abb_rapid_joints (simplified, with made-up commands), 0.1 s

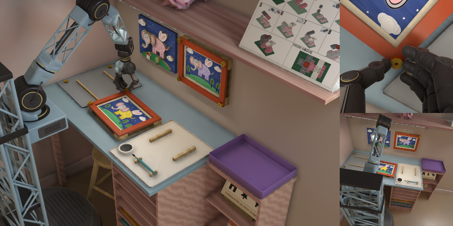R joints 12 40 30 110 -32 37 -86, 671 115 72, 1 0 -100, -55 84 0, 20, tips 0 -22 175, 30 19 177, 0 21 178, -30 19 177. Torso joints 475. Base. Camera -567 -1776 1482, 52 63 -58, 77 -64 0
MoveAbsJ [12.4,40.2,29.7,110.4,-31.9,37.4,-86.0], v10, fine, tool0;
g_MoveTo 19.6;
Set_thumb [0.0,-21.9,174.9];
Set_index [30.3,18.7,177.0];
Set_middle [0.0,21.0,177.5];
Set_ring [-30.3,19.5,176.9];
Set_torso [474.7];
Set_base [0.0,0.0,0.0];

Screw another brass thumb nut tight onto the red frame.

MoveAbsJ [7.8,39.0,23.5,110.2,-25.0,35.8,-65.8], v300, fine, tool0;
g_MoveTo 4.5;
Set_thumb [0.0,-15.9,173.8];
Set_index [30.3,17.7,177.0];
Set_middle [0.0,14.9,176.5];
Set_ring [-30.3,18.5,176.9];
